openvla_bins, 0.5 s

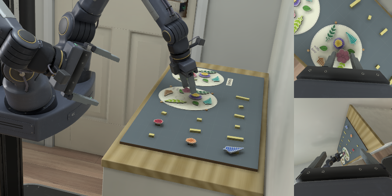R -107 -44 1109, 76 28 58, -44 88 16, 110. L 150 -39 1613, 26 82 52, 41 39 -82, 47. Base. Camera 653, 8 -92 -39

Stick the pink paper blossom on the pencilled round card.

128 128 128 128 128 128 255 114 131 147 128 128 128 109 128 128 128
